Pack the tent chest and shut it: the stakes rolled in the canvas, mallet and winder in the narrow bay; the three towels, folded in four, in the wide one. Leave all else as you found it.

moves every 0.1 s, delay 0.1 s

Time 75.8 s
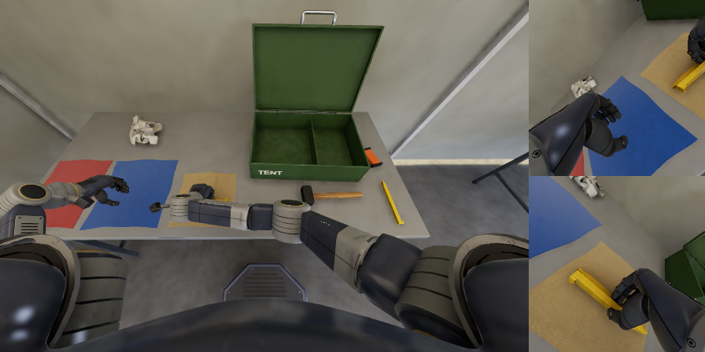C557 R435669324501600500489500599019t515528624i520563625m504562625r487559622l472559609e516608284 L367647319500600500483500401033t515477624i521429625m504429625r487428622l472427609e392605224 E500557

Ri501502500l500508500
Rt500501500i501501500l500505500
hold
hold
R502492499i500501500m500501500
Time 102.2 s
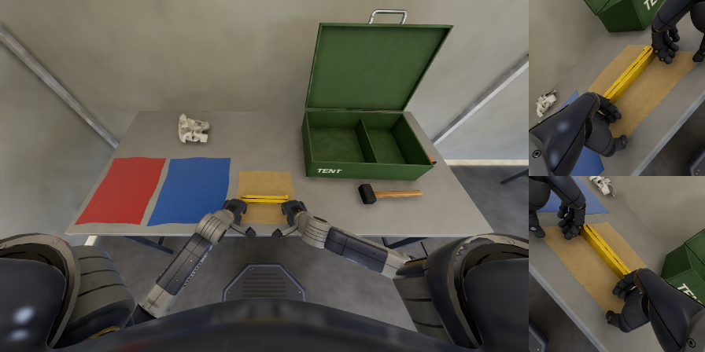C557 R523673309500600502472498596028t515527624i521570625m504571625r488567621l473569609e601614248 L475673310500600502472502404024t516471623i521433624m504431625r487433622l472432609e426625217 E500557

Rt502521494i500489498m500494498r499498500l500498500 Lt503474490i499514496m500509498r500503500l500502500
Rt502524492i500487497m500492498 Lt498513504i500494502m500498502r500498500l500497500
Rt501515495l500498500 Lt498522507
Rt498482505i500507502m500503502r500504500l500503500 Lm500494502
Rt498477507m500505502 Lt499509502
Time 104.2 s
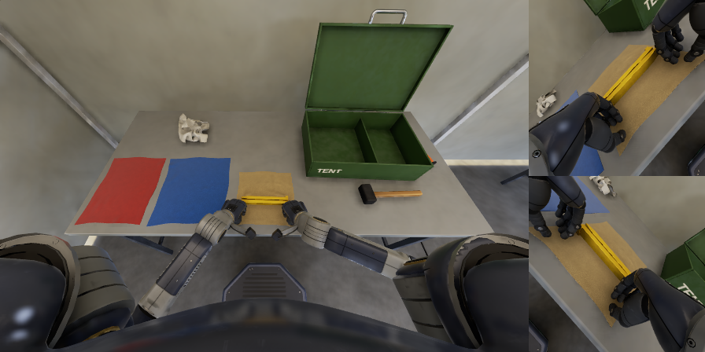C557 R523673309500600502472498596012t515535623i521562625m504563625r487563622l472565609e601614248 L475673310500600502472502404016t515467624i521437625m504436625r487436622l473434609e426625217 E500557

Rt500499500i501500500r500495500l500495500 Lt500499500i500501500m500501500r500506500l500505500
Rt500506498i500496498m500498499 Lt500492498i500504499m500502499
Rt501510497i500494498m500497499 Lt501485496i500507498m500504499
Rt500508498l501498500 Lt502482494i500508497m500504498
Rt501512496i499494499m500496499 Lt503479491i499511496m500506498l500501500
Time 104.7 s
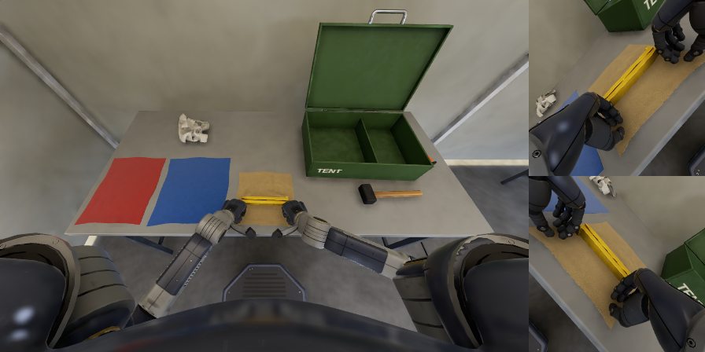C557 R523673309500600502472498596003t516541621i521558624m504561625r487558622l472560609e601614248 L475673310500600502472502404000t516455620i521443623m504439624r487442622l473439609e426625217 E500557

Rt502520491i499489496m500494497l500499500 Lt503480490i499512496m500507498r500501500l500502500
Rt499492504i500503502m500499501r500496500l500497500 Lt499509505i500498502m500501502r500506500l500506500
Rt499492505i501500502m500498502r500495500l500495500 Li501500502m500500503
Rt500493504r500494500l500495500 Lt499508505i501501501m500501502r500506499l500506500
Rt500501501i500497500m500496500r500494500l500495500 Lt500501502i500503501m500504501r500506499l500506500
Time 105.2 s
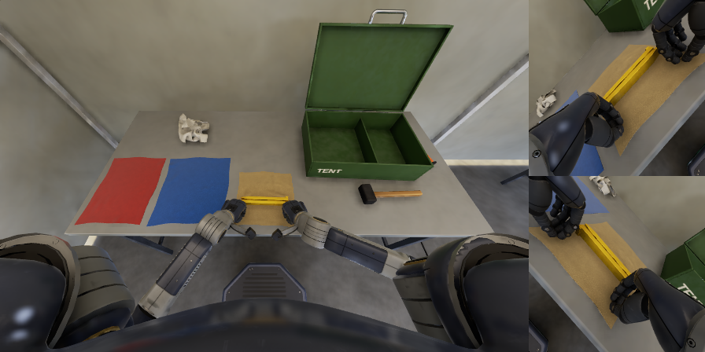C557 R523673309499600502472498596001t515541624i521557625m504557625r487553622l472556609e601614248 L475673310500600502472502404001t515459624i521443625m504444625r487447622l472445609e426625217 E500557

Rt500503501i500495500m500495500r500494500l500495500 Lt500497501i500505500m500505500r500506500l500506500
Ri500495500m500495500l500495500 Lt500496500i500505500m500506500
Rt500504500i500495500m500495500l500496500 Lt500495500i500506500m500506500
Rt500505500i500494499m500495500 Li500506499m500506500
Rt500506499m500498500 Li500507498
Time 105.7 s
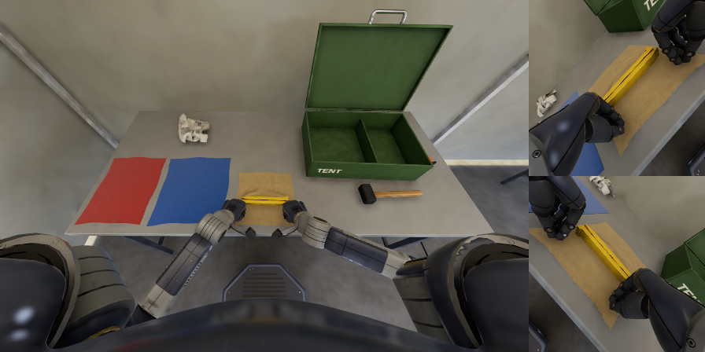C557 R523673309499600502472498596000t515543625i521553626m504551626r487548622l472550609e601614248 L475673310500600502472502404000t515457625i521447626m504450626r487453622l472451610e426625217 E500557

Rt502518493i499489495m500495497 L499502499t501483494i499511496m501506497
Rt504533485i497481492m501490495 Lt503469487i498518493m501508495
Rt505539480i497477489m501488494 Lt505461480i497522490m501510494
Rt505536481
hold
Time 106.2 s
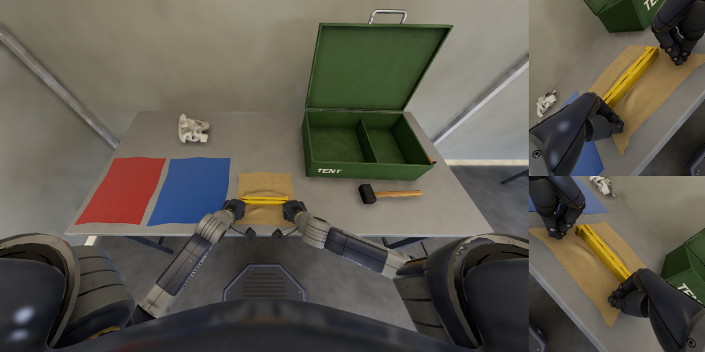C557 R523673309500600502472498596000t514549624i523551626m505549625r487547622l472549609e601614248 L475673310500600502472502404000t514454625i520447626m504453625r487453622l472451609e425625217 E500557

Li498523489
hold
hold
hold
R500500499 L500500499
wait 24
R500497499 L500497499501500500500
R500495499501500500500t504529485i497480491m499491495l500501500 L499495498t504470485i497520491m501508495r500499500l500499500
R500495499t502508495i499494496m499500498r500507500l499506500 L499495497501500499500t502490494i499507496m500498498r500492500l498494500
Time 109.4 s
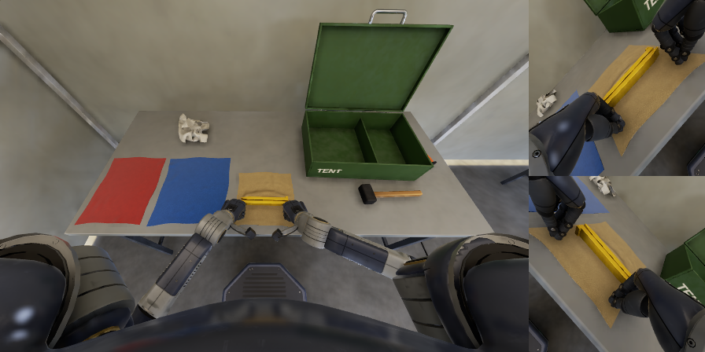C557 R523673309500600502472498596000t514549624i522552626m506549626r487547622l472549609e601614248 L475673310500600503472503404000t514452624i522448626m504453625r487453622l472451609e425625217 E500557

R500497498501501501500t501497499i499499499m500502499r500504500l500504500 L500498497501500499500t501501499i499503498m499497499r500495500l499495500
R500498498501500501500t502486500i500508499m500511500r500508499l500514501 L500499498t499512500i498494499m498490500r500491500l500487501
R500499498502500500500t500491501i500502500m499505501r500503500l500504500 L499499498502500500500t499508500i499499499m499494501r500497500l501496500
R499500498t500485501i501511501m499509501r501508500l501509500 Lt499514500i500491500m499491501r500489500l501493499
R499500498t500493500i500504500r500506500l501503499 L500500499t500505500i500497500r500496500l501498499
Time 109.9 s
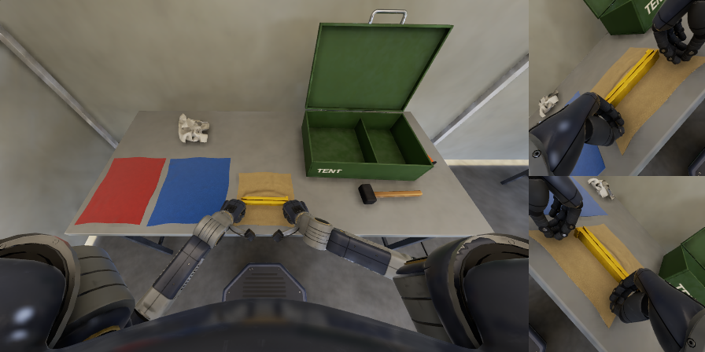C557 R523671308499600505473495596003t515539624i522557626m503557626r487555621l472559610e602613247 L474671309501600505472505404002t515461624i521444625m504445625r487445622l472441610e424624215 E500557

R500500499501500501500t500488500i499510499m501511499r500512500l501509500 Lt500511500i500490500m500489500r500489500l500491500
R500500499t500498500i499501499m501503500r500504500l500503500 L500500499501500499500t500503500i499497500m500495500r500497500l500495500
Rt500491501i499509500m500509500r500510500l500509500 L500500498t500510500i500490500m500489500r500490500l500490500
Rt500491500i499509500m500509500r500509500l500510500 Lt500509500i500491500m500491500r500491500l500490500
hold
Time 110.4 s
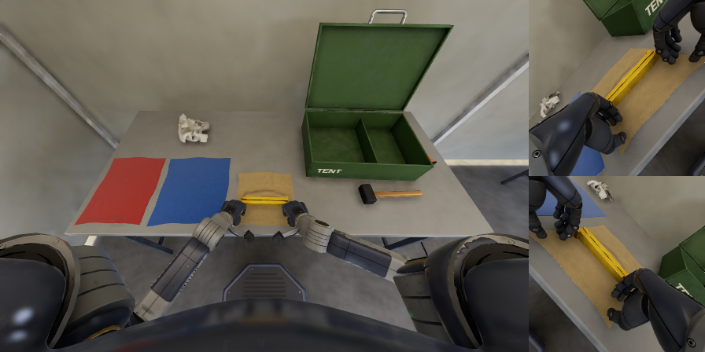C557 R523672308498600506473494596025t515527624i521567625m504567625r487567621l472569609e602613247 L475672309502600506472506404025t515473624i521433625m504433625r487432622l472431609e424624215 E500557

Ri500504500
Rm500501500
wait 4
R499499499 L499500499
hold
hold
R500500499
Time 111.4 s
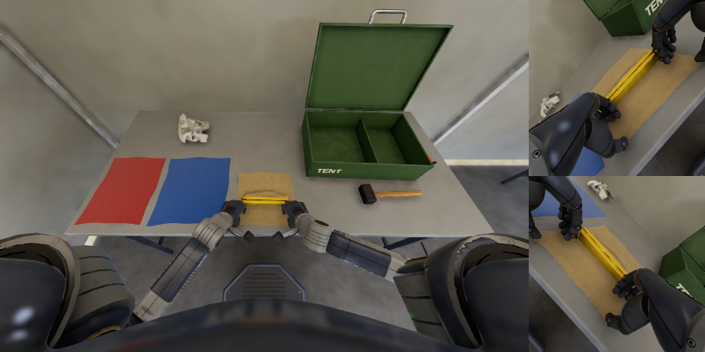C557 R523672308498600506473494596038t514520624i521573625m504573625r487574621l472576609e602613247 L474672309502600506472506404037t515479624i521427625m504427625r487426622l472424609e424624214 E500557

hold
R500501499
R500502499 L500501499
R500503499 L500503500
R500503499 L500504500
R499503499 L499504499
R500503499 L499504498
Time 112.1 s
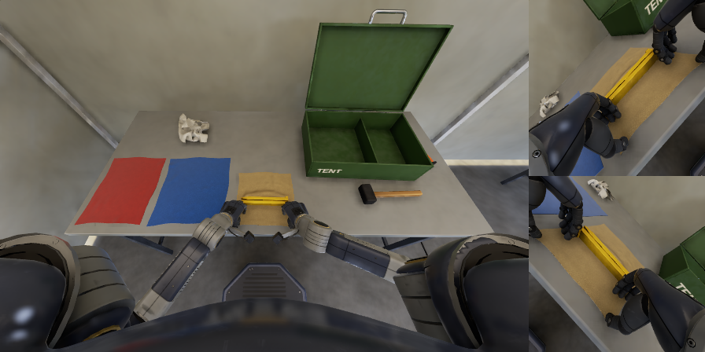C557 R523673308498600506473494596038t514520624i521573625m504573625r487574621l472576609e602613246 L474673309502600506472507404037t515479624i521427625m504427625r487426622l472424609e424624215 E500557

R500504500t501500501 L499505499
Rt502500501 Lt501501501
hold
Lt501502501
Rt503499501
Rt502503500i500498500r500494500l500494500 Lt501498500i500502500m500501500r500506500l501506500
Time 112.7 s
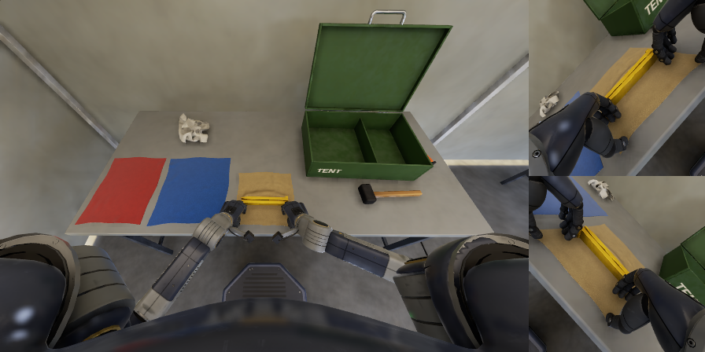C557 R522673308498600505473494596038t514521624i521573625m504573625r487574621l472576609e602613247 L474673309502600506472506404037t514479624i521427625m504427625r487426622l472424609e424624215 E500557

Rt502512498i500494499m500497499 Lt502489498i500506499m500503499
Rt503522495i500488498m500494499 Lt502479495i499511498m500506499
Rt504528491i499486496m500492498r500498500l500497500 Lt503473492i499513497m500508498r500503500l500503500
Rt500493502i500503501m500500501r500503500l500502500 Lt500507502i500497501m500500501r500497500l500497500
Rt499482505l500503500 Lt499517505i501492502
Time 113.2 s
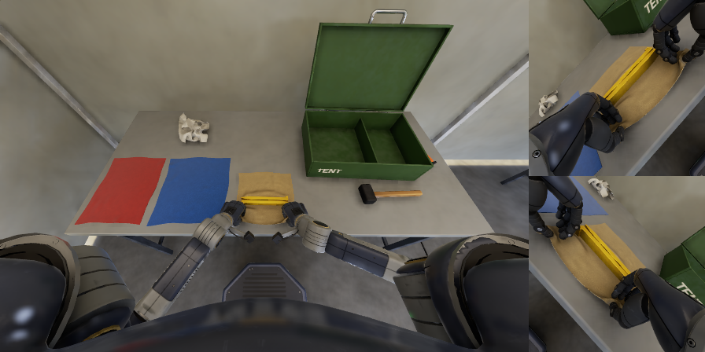C557 R523674308498600506473494596006t517542619i520561623m504567623r487568621l472570610e602613246 L474674309502600506472506404007t517458619i520439623m504434624r487432622l473430609e424624215 E500557

Rt498481505 Li501488502m500494502
Rt499486503 Lt499513503i500495501m500497501
Rt499488502 Lt499512502i500499500m500499500
Rt499488502 L499504498t499513502i500502500m500501500
Rt500498501i500498500m500499500r500493500l500494500 Lt500503501r500506500l500505500
Rt500506499i500495499m500498499 Lt500493499i500505499m500503499
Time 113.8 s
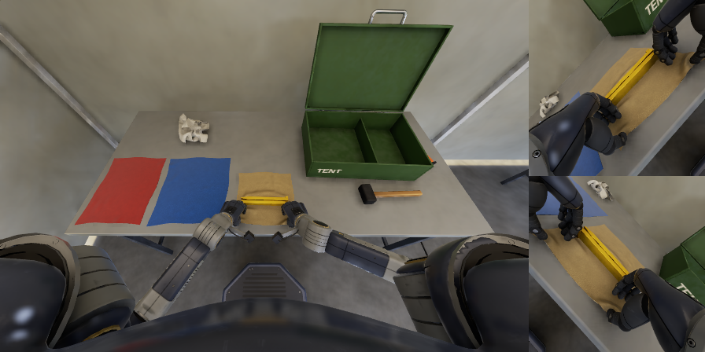C557 R522673309498600506473494596028t515527624i521570626m504570625r487571621l472573609e602613247 L475673309502600506472507404028t515472624i521429626m504429626r487429622l473427609e424624215 E500557

Rt501515497i500491498m500496499 Lt501484496i500508498m500505498l500505500
Rt502520494i500489497m500494498l500498500 Lt502480494i499510497m500506498
Rt501514496i500493498r500499500l500498500 Lt500508502i500499501m500501501r500498500l500498500
Rt499485504i500506502m500501501r500504500l500503500 Lt499517504
R500500499t498480505m500503502 Lt499517504i500493502m500497502
